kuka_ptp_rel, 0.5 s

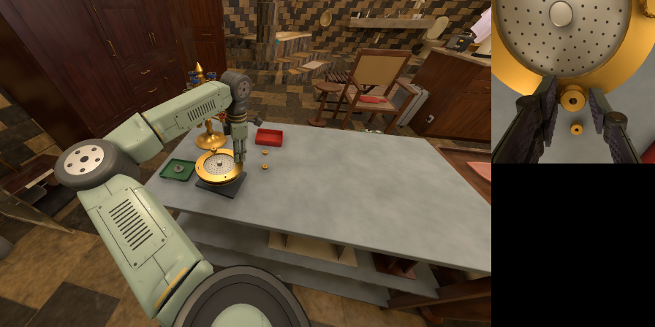R joints -52 103 78 101 75 99 26, 713 -3 119, 0 0 -100, 98 21 0, 33. Torso joints 591. Base. Head -3 44. Camera 238 -4 525, 72 -4 -69, -5 -100 0

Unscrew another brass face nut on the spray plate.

PTP_REL {A1 0.16, A2 -0.56, A3 -0.30, A4 -0.07, A5 0.44, A6 0.42, A7 63.92}
